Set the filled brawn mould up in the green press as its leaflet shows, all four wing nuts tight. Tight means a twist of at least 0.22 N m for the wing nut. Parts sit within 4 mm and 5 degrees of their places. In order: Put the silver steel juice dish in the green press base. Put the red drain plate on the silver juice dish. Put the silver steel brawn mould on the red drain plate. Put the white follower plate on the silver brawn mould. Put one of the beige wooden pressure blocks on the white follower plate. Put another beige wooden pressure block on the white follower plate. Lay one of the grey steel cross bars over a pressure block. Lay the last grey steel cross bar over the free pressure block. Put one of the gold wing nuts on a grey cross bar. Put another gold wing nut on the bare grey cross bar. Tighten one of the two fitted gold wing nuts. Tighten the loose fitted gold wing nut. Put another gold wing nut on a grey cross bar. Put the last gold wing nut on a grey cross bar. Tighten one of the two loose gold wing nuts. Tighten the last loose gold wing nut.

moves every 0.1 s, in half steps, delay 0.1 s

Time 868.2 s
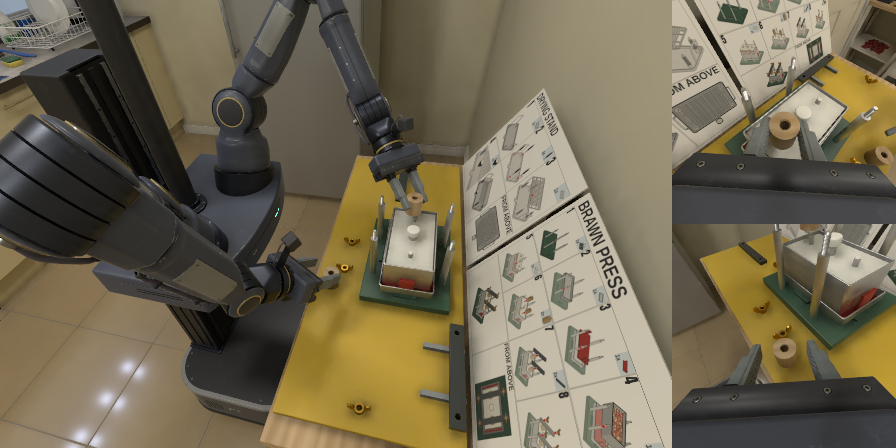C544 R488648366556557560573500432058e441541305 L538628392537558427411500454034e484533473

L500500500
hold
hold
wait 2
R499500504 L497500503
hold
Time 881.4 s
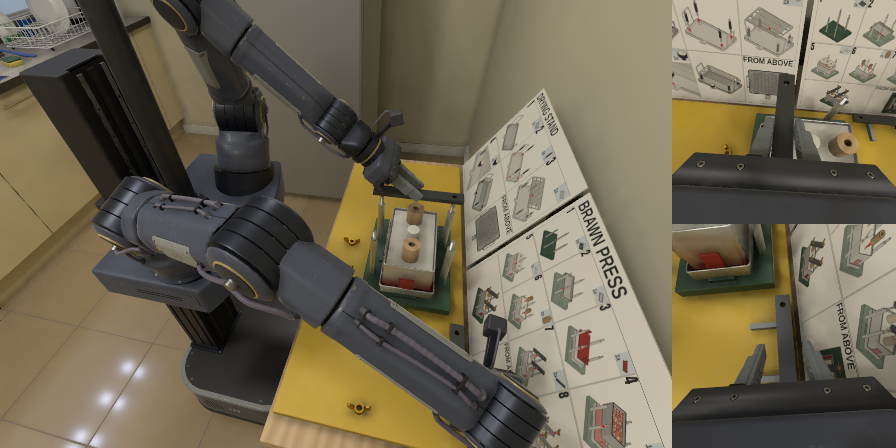C544 R547650314513581557598500478047e476571314 L539620394575564483478500402026e438528411

hold
R502516508 L499504504500500498500
R504534516500500498500 L501512504
R504540516 L501520504e507518476
R501534514 L499522504e506522472
R500518508 L497522505e506522472
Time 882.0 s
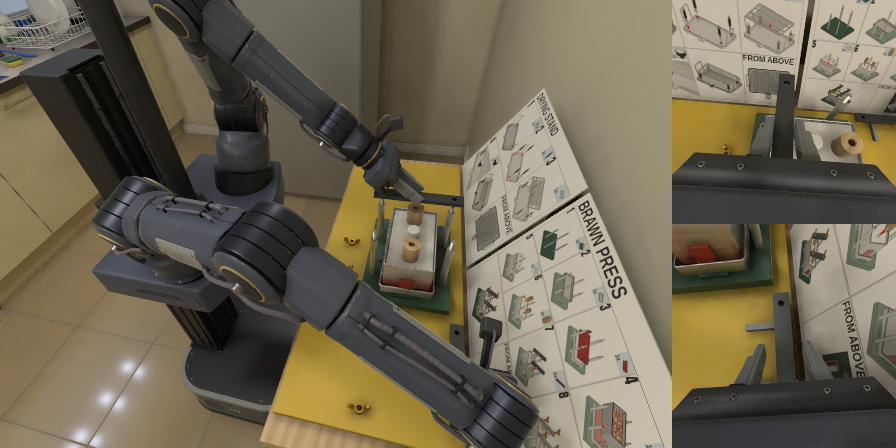C544 R548656316513581557598500478047e477574314 L540623394575564483478500402026e439530408

L497522503e506522474
R499498502 L497518503e505520478
L499510502e504516483
L499502502e502508491
hold
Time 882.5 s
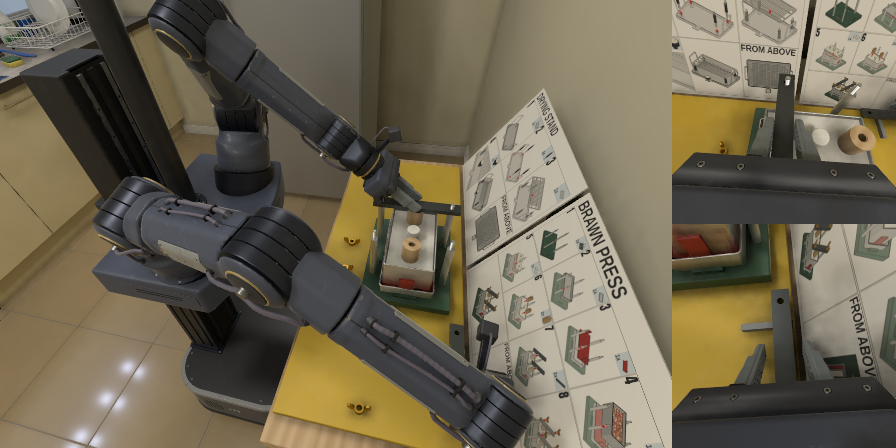C544 R548659317513581557598500478047e478575314 L539628394575564483478500402026e440535401

hold
R499498502500500500460
R499498502500500500460
R499498502500500500460
R499496502500500500460
R499496502498500500471
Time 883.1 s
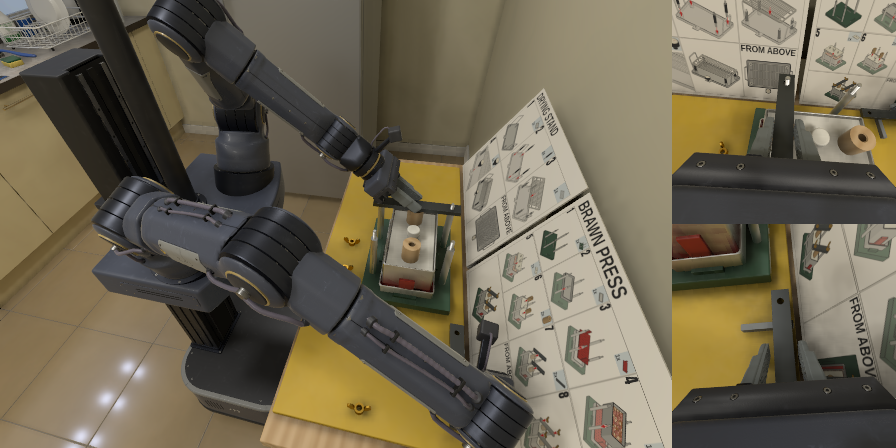C544 R548659317513581558598500478029e478575315 L539628394575564483478500402026e440535401

hold
hold
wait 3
L499502502498500500514
hold
hold
